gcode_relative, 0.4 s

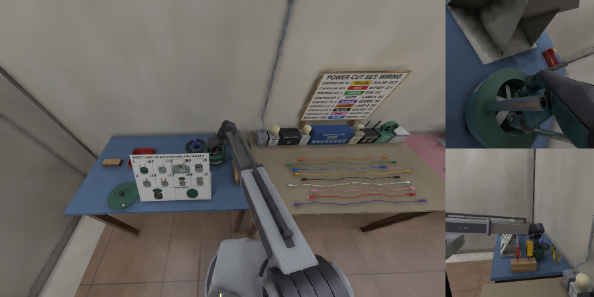R 648 425 86, 21 1 -98, -55 82 -12, 22, tips 15 19 122, 15 76 123, 7 36 87, -9 31 78, -18 32 70. Base. Camera 29 192 893, 62 17 -77, 27 -96 0

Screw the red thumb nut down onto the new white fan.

G91 G1 X-0.5 Y-1.0 Z0.2 A0.0 B0.1 C43.6 S21.8
